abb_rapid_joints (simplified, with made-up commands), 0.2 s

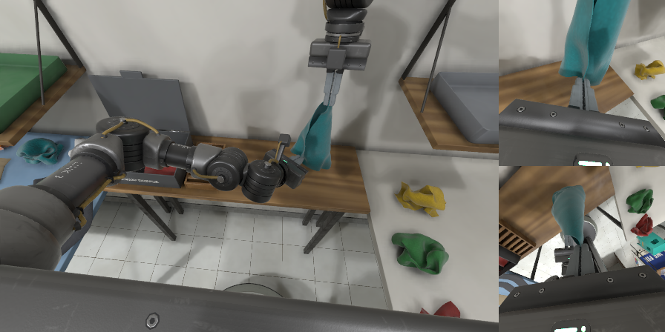R joints 123 -2 -136 66 -78 60 162, 559 -137 358, -27 -7 -96, -31 -94 15, 2. L joints 66 12 -100 110 -5 -66 87, 522 -98 168, 71 -50 -49, -59 -81 -2, 2. Torso joints 794. Base. Head 6 54. Camera 123 7 680, 58 6 -81, 10 -99 0
T_ROB_R: MoveAbsJ [122.9,-2.2,-135.9,66.4,-77.5,60.3,162.2], v10, fine, tool0;
T_ROB_R: g_MoveTo 1.8;
T_ROB_L: MoveAbsJ [65.7,12.5,-100.0,110.4,-5.2,-66.4,86.9], v10, fine, tool0;
T_ROB_L: g_MoveTo 1.8;
Set_torso [793.9];
Set_base [0.0,0.0,0.0];
Set_head [5.8,54.5];

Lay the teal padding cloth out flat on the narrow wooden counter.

T_ROB_R: MoveAbsJ [124.0,-0.7,-133.6,71.1,-75.3,56.2,160.3], v100, fine, tool0;
T_ROB_R: g_MoveTo 0.0;
T_ROB_L: MoveAbsJ [64.1,14.9,-94.2,112.4,-16.5,-64.8,89.4], v150, fine, tool0;
T_ROB_L: g_MoveTo 0.0;
Set_base [-0.1,0.0,0.0];
